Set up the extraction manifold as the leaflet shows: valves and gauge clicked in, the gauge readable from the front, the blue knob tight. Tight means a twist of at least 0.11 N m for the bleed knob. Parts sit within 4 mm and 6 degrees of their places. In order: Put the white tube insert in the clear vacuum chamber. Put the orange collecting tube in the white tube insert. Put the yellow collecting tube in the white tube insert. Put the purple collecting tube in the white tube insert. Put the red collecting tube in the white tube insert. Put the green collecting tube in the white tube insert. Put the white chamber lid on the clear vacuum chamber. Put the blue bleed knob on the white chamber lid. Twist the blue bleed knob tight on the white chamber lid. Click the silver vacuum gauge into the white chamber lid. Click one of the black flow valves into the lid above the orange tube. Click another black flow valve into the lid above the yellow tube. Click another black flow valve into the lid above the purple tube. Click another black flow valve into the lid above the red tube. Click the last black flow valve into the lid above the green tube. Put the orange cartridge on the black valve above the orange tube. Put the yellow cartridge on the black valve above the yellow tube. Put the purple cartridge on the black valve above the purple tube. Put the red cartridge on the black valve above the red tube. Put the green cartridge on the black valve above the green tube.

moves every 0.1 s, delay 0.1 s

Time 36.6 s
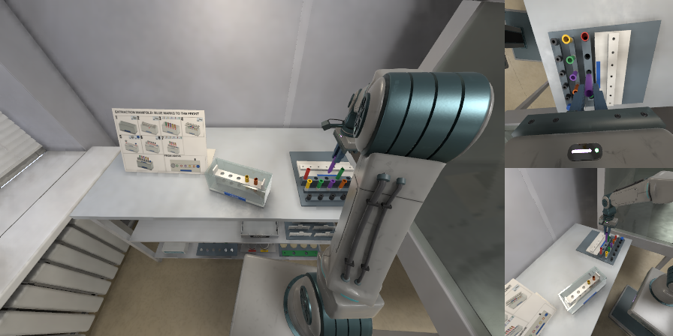C548 R587616371500600501500499600015e551528296

R441479496499507500500
R435487495500508500500
R433491494500508500500
R433494494500507500500
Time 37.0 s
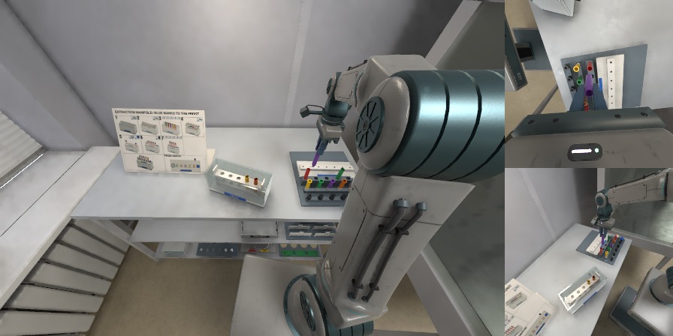C548 R565606369500600500509500600015e547525286

R433495495500507501500
R433494495500507501500
R433494494500507501500
R433495494500507500500
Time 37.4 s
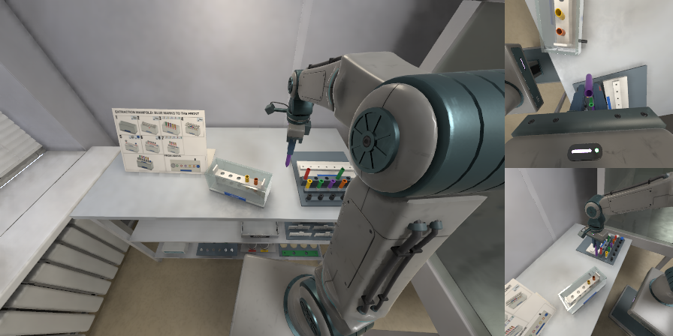C548 R537604367500600500519500598015e542524282

R433495495500508500500
R433499495500508500500
R436505495500508501500
R446517495500506501500
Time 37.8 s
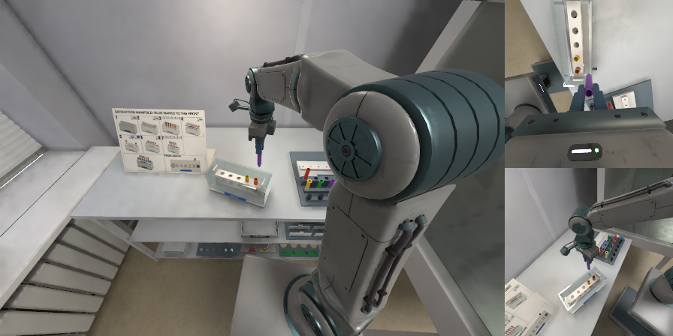C548 R509602365501600500530499595015e536525284

R460526496
R478528498500501501500e485505508
R493523500
R500513500
